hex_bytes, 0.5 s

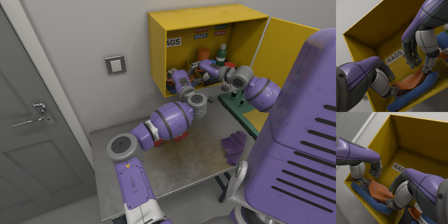R 127 467 709, -52 76 38, -56 -65 52, 22, tips 15 28 124, 21 66 125, 4 65 125, -13 66 122. L 44 466 675, -30 61 73, 23 79 -57, 22, tips 15 -28 124, 21 -65 125, 4 -65 125, -13 -66 122. Base. Camera 824, 1 70 71, 100 -2 0

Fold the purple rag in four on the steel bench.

8A7763649884835842C4D8008008008008008008008008008008008007B984C61E72D8717F6C60800800800800800800800800800800800800800800800
